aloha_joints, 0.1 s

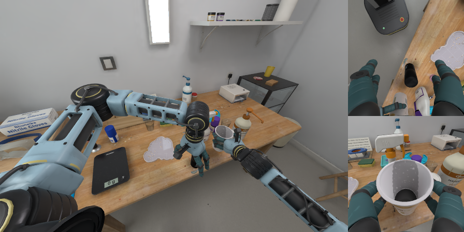R joints 42 38 -60 108 13 -43 135, 595 -43 155, 79 43 -43, 48 -88 0, 68, tips 19 -44 131, 19 41 131, -19 39 131, -19 -42 131. L joints 98 34 -96 115 -84 86 148, 393 71 190, 0 0 -100, 38 93 0, 112, tips 19 66 131, 19 -66 131, -19 -66 131, -19 66 131. Torso joints 657. Base. Head 23 39. Camera 133 33 618, 71 30 -63, 39 -92 0
[1.719, 0.595, -1.670, 2.008, -1.470, 1.503, 2.588, 1.00, 0.019, 0.066, 0.131, 0.019, -0.066, 0.131, -0.019, -0.066, 0.131, -0.019, 0.066, 0.131, 0.730, 0.656, -1.052, 1.877, 0.236, -0.743, 2.362, 0.61, 0.019, -0.044, 0.131, 0.019, 0.041, 0.131, -0.019, 0.039, 0.131, -0.019, -0.042, 0.131, 0.657, 0.000, 0.000, 0.000, 0.400, 0.681]

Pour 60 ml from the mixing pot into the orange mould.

[1.719, 0.595, -1.670, 2.008, -1.470, 1.503, 2.589, 1.00, 0.019, 0.066, 0.132, 0.019, -0.066, 0.131, -0.019, -0.066, 0.131, -0.019, 0.066, 0.131, 0.614, 0.537, -1.048, 1.787, -0.040, -0.783, 2.510, 0.48, 0.019, -0.033, 0.131, 0.019, 0.022, 0.129, -0.019, 0.020, 0.129, -0.019, -0.021, 0.129, 0.657, 0.000, 0.000, 0.000, 0.399, 0.681]
